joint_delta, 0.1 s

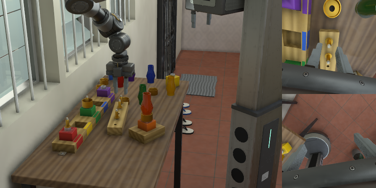R joints 91 46 -111 96 -70 -1 139, 515 -367 1057, 0 0 -100, 0 -100 0, 110. L joints 68 46 -118 111 -52 -29 -87, 353 315 895, 0 0 -100, -83 -56 0, 32. Torso joints 945. Base. Camera -908 1288 1511, 70 -61 -37, -65 -76 -1

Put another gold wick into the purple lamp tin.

L480495500473524498475500 B500500500
